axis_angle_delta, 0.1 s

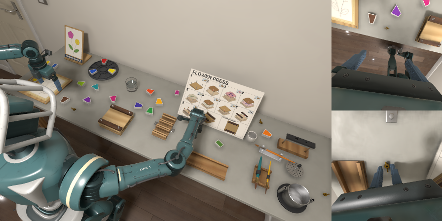R 568 -439 31, 1 1 -100, 97 23 1, 22. L 372 284 289, 0 0 -100, 0 -100 0, 110. Base. Camera -73 -529 1046, 58 23 -78, 42 -91 4

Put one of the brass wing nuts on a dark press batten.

right position: 0.1 0.1 -1.6; rotation: -0.95 -0.30 0.03 0.1
base: 0.0 0.0 0.0
